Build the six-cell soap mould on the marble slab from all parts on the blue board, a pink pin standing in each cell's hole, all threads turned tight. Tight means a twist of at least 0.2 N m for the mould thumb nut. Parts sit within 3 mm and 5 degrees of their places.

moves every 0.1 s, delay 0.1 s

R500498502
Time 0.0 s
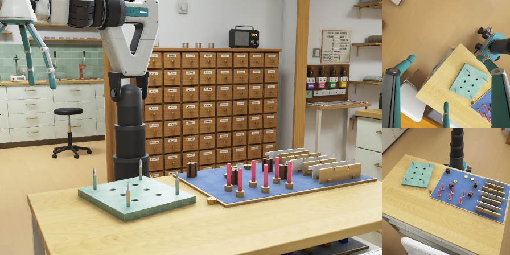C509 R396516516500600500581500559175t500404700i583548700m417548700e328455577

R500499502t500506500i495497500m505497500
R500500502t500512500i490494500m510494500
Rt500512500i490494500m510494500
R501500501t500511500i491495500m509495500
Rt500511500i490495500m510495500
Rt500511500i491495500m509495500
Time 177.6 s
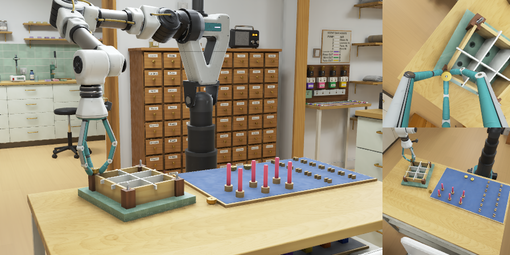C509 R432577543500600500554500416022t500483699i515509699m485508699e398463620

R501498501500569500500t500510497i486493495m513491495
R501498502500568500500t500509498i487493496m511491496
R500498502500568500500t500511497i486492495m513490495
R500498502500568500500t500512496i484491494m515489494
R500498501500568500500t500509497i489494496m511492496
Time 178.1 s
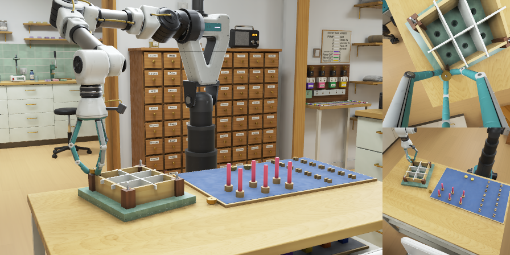C509 R432577543500600500455500411022t500483699i515509699m485508699e398463620

R500498501500568500500t500510497i487493495m512491495
R500498501500568500500t500509497i489494496m511492496
R500498502500568500500t500510497i487493495m512491495e499506500
R500498502500568500500t500509497i489494496m511492496
R501498502500565500500t500511497i487493496m512491496
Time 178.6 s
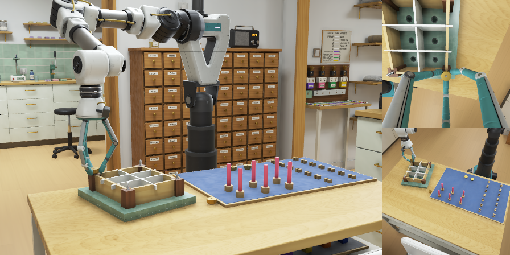C509 R432577543500600500400500493022t500482699i515508699m485508699e398463620

R501498502500546500500t500510497i488494496m512492496
Rt500509497i489494496m511492496
hold
R500498501
hold
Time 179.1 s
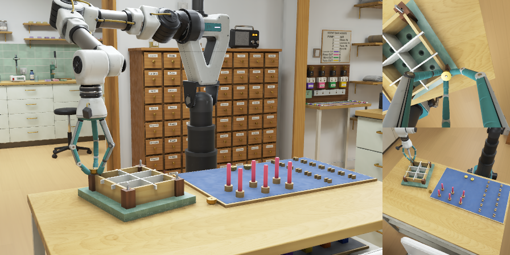C509 R432577543501600500409500542022t500483699i515508699m485508699e398464621

Rt500507498i492496497m508494497
R500498501500496500500t500502499i497499499m503498499
R500498501500493500500t500499500i501500500m499500500
R501498502500491500500t500499500i501501500m499501500
R501498502500488500500t500498500i502501500m499501500
R501499502499471500500t500498500i502501500m499501500
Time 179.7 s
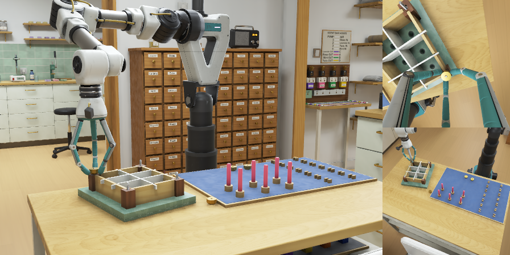C509 R432577543501600500406500534026t500481699i516510699m483509699e398464620

R500499501499451500500t500495500i505502500m495503500
R500499501499437500500
R500498501500433500500t500497500i503502500m497503500
R500498502500432500500i501501500
R501498502500431500500
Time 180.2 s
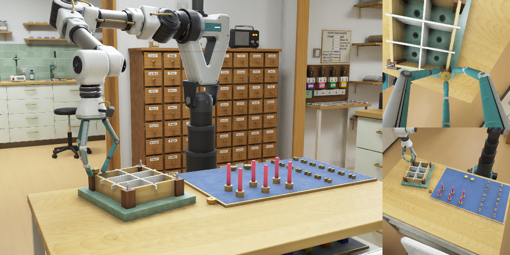C509 R432577543500600500409500458037t500475699i522512699m478512699e398464620

R501498502500431500500t500499500
R501498501499431500500
R500499501499432500500
R500499501499431500500
R500499502500431500500
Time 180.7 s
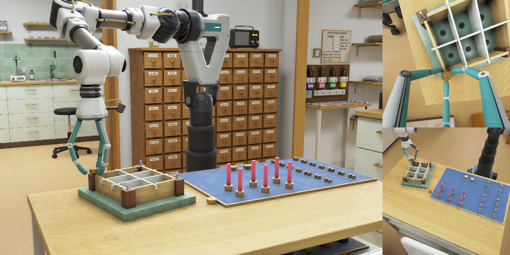C509 R432577543500600500490500400038t500474699i522512699m478513699e398463620

R500498502500431500500
R500498502500432500500
R500498501500432500500
R501498501499431500500
R501499501499431500500
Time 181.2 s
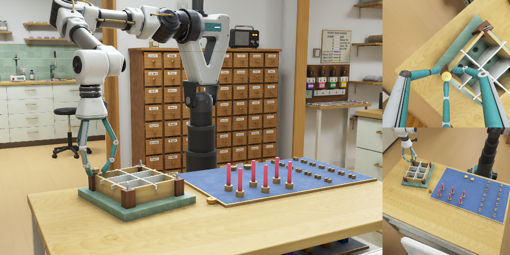C509 R432577543501600500581500441038t500474699i522512699m478513699e398463620

R500499501499431500500
R500498502500431501500
R500498502500431501500
R501498502500431500500
R500499501500432500500
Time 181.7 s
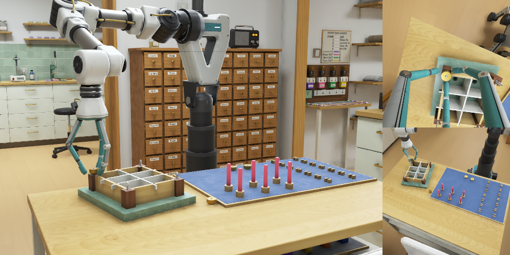C509 R432577543500600500591500541038t500474699i522512699m478513699e398463620

R500499501499432500500
R500499501499432500500
R501498502499431500500
R501498502500431500500
R501498501500435500500e500506499
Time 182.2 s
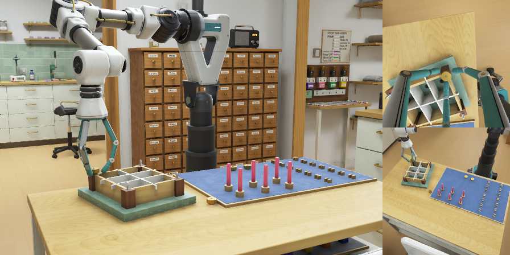C509 R432577543500600500511500599038t500474699i522512699m478513699e398463620

R500498501500454500500
hold
hold
hold
hold
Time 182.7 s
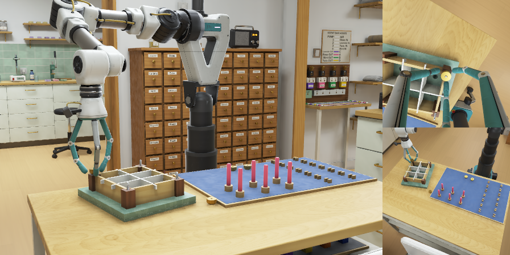C509 R432577543500600500461500592038t500474699i522512699m478513699e398464620

Rt500505500i495497500m505497500
Rt500510500i491495500m509495500
Rt500502500i496498499m504498499
Rt500506498i491495497m509495497
Rt500510496i486492494m515491494
Rt500513496i484491494m517490494
R501498502500505500500t500511497
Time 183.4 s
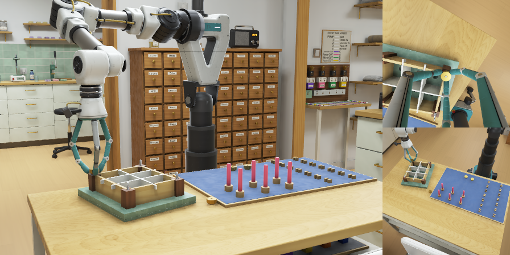C509 R432577543500600500461500592023t500482698i515508698m485509699e398464620

R501498502500514500500
R501498502500530500500
R501498501500547500500m514489494
R500498501500560500500
R500498501500566500500
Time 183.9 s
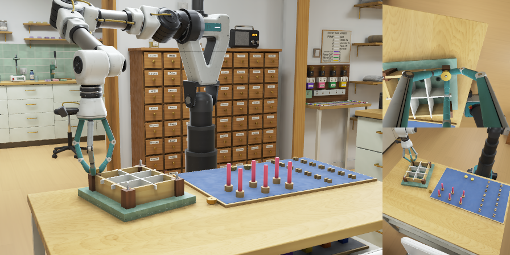C509 R432577543500600500500500600022t500482698i515508698m486510699e398464620

R500498501500568500500i483493494
R500498501500568500500
R500498501500568500500
R500498501500568500500
R500498501500568501500i484493494m514488494
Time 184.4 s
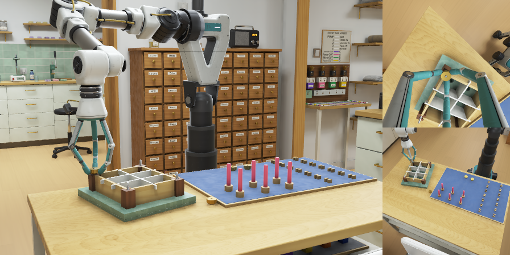C509 R432577543501600500586499552022t500482698i515508698m486510699e398463620

R500498502500568500500
R500498502500568500500
R500498502500568500500
R500498502501568500500
R500498502501568500500
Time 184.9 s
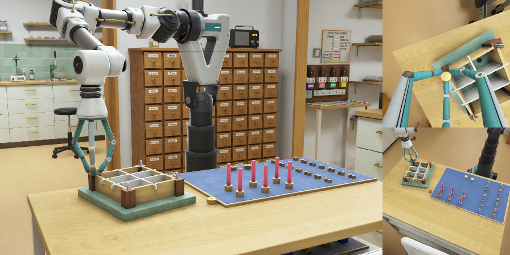C509 R432577543500600500588500453022t500482698i515508698m485509699e398463620

R500498502500568500500
R500498502500568500500
R500498502500568500500e499507499
R500498502500569500500i483494494
R500498502500568500500
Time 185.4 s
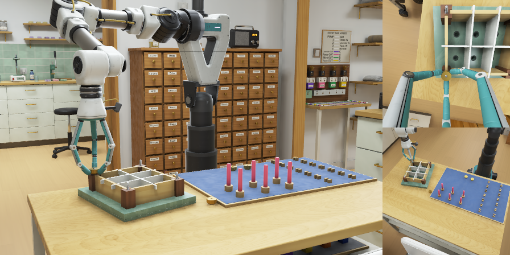C509 R432577543500600500505500400022t500482698i515508698m485509699e398463620

R500499502500568500500
R501499502500568500500
R501498502500569500500
R501498502500568500500
R500498502500568500500
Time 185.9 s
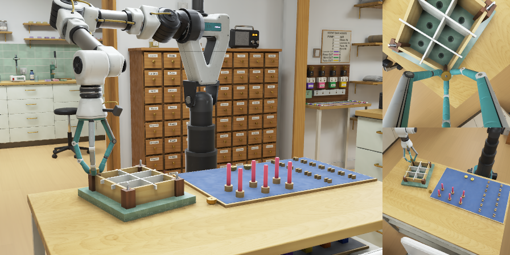C509 R432577543500600500417500445022t500482698i515509698m485509699e398464620

R500498502500568500500
R501498502500568500500
R501498502500556500500
R501498502500534500500
hold
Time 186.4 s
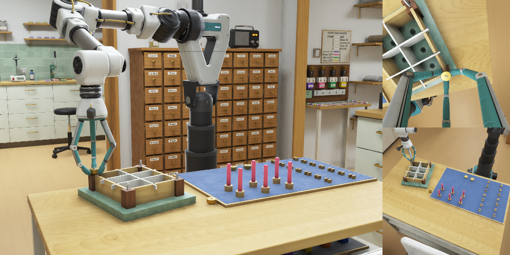C509 R432577543500600500407500536022t500482698i515509698m485509699e398464620

hold
hold
hold
R500498502500496500500t500505498i491497497m508495497
R500498502500493500500t500499500i500500501m500500501
R500498502500491500500i501500500m499500500
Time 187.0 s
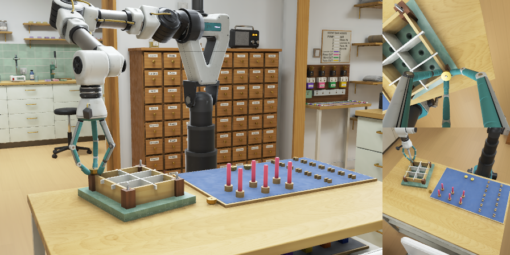C509 R432577543500600500408500540023t500482698i515509698m485509699e398464620

R501498501500487500500t500499500i501501500m498500500
R501499501500471500500t500499500i501501499m498501499
R501499501499451500500t500498500i502501500m498501500
R500499502499438500500m498502500
R500498502499433500500t500498500i503502500m497502500
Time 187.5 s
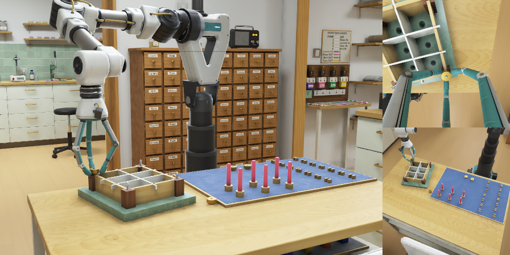C509 R432577543500600500400500498029t500479698i518510699m482510699e398464620

R500498501500432500500t500497500i503502500m497502500
R500498501500431500500t500497501
R500498501500431500500i502501501m498501501
R500498502500431500500
R501498502500431500500
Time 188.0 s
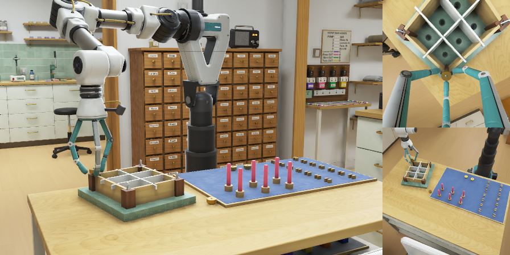C509 R432577543500600500451500413037t500475699i522513699m479513699e398463620

R501499501500431500500
R501499501500431500500
R500499501499431500500
R500498501499431500500
R500498501500432500500
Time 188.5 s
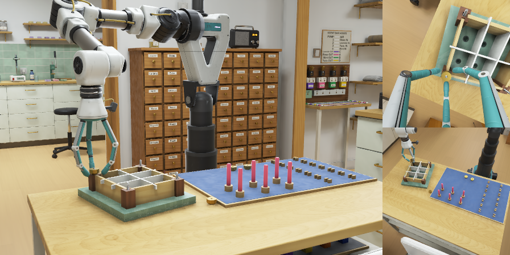C509 R432577543500600500551500414038t500475699i522513700m478513700e398463620

R500498502500432500500
R500499502500431500500
R500499502500431500500
R499499503500431501500i503495500
R500498502499431500500
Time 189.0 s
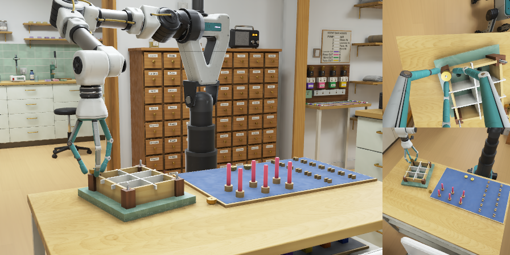C509 R432577543500600500600500500038t500475699i522513700m477512700e398463620

R502498502500431500500e500506499
R503498503500431500500i500501500
R503499503500431500500m503506500
R500499501500431500500
R500499501500431500500
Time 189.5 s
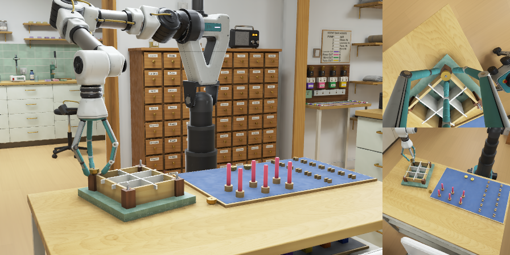C509 R432577544500600500550500587038t500475699i522513700m478513700e398464620

R500498501500431500500
R500498502499435500500m500499500
R500498502499454500500
Rm503504500
Rm503506500
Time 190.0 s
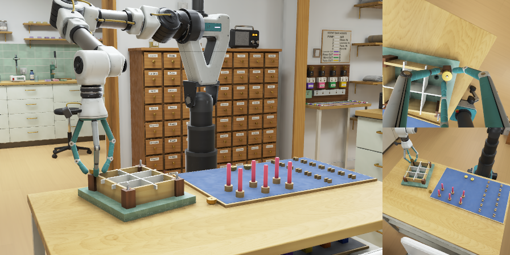C509 R432577543500600500463500593038t500475699i522513700m476508700e398463620

R500499502500499500500m501503500
Rm500501500
hold
hold
Rt500505500i495497500m504497500
Rt500511500i490494500m509495500
